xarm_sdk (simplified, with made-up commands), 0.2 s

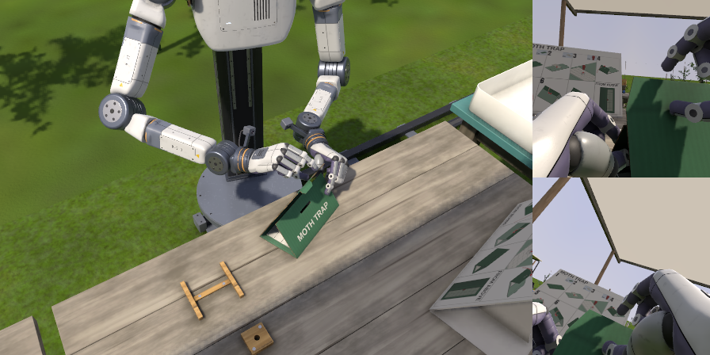R 570 45 134, 49 78 -39, 31 27 91, 20, tips 15 22 124, 15 72 125, 6 44 74, -10 40 66, -21 39 60. L 570 98 50, 82 -33 -46, -56 -58 -59, 0, tips 15 -41 124, 17 -51 125, 6 -45 63, -10 -43 56, -22 -42 51. Base. Camera 1267 -221 923, -66 15 -74, 23 97 -1
right.set_servo_cartesian([569.7, 44.7, 133.7, 113.3, -6.1, 145.1])
right.set_gripper_position(181)
right.move_thumb(14.9, 22.2, 124.4)
right.move_index(15.1, 71.6, 125.3)
right.move_middle(5.9, 43.7, 73.7)
right.move_ring(-9.5, 39.8, 65.7)
right.move_little(-21.3, 39.4, 59.6)
left.set_servo_cartesian([570.1, 98.3, 49.7, -128.0, -41.4, -84.3])
left.set_gripper_position(0)
left.move_thumb(14.6, -40.6, 123.9)
left.move_index(17.0, -51.1, 124.8)
left.move_middle(6.3, -45.2, 62.8)
left.move_ring(-10.0, -43.3, 55.7)
left.move_little(-22.0, -41.9, 50.5)
base.move(0.0, 0.0, 0.0)

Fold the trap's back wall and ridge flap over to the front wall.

right.set_servo_cartesian([569.7, 44.7, 125.9, 112.8, -6.2, 145.2])
right.set_gripper_position(143)
right.move_thumb(14.9, 26.1, 123.4)
right.move_index(15.1, 68.6, 124.3)
right.move_middle(5.8, 44.0, 74.0)
right.move_ring(-9.6, 40.0, 64.9)
right.move_little(-21.2, 39.4, 59.7)
left.set_servo_cartesian([572.0, 99.5, 50.7, -128.2, -41.4, -84.3])
left.move_thumb(17.6, -65.6, 111.9)
left.move_index(22.0, -25.1, 110.8)
left.move_middle(6.3, -44.4, 63.2)
left.move_ring(-10.2, -43.5, 55.6)
left.move_little(-21.6, -42.0, 50.4)
base.move(-0.1, 0.2, 0.0)
